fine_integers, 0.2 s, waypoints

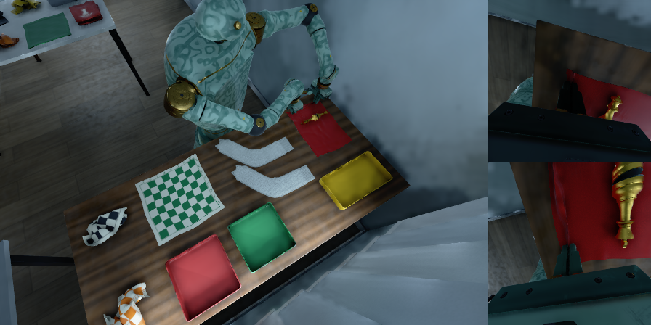R 375 234 15, 9 19 -98, 90 -44 -1, 2. L 449 375 13, 1 0 -100, 90 -43 1, 2. Base. Camera 587 -554 1005, -24 35 -91, 83 56 0
37473,23412,1511,-25532,-16000,-2645,204,44949,37510,1347,26526,16729,42,231,0,0,0

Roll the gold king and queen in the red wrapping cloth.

37875,23202,1264,-25561,-16001,-2651,343,45264,37399,1092,26513,16725,26,354,-6,-8,3
